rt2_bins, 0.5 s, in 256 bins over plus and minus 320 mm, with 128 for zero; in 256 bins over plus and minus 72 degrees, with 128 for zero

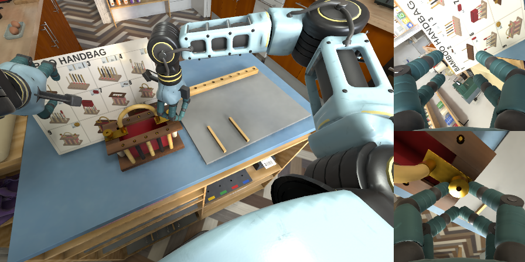R 465 -166 147, 0 0 -100, 49 -87 0, 19, tips 18 -18 131, 19 17 131, -19 6 127, -19 -7 127. L 543 96 307, 82 -4 -58, -46 55 -70, 40, tips 19 28 131, 19 -28 131, -19 -28 131, -19 28 131. Base. Head -31 54. Camera 117 -37 558, 51 -30 -81, -51 -86 0

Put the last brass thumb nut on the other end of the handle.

0 128 128 128 128 128 128 247 128 128 128 128 128 128 128 128 128 128 128 128 100 152 123 110 161 218 163 128 128 128 128 128 128 128 128 128 128 128 128 128 128 128 128 128
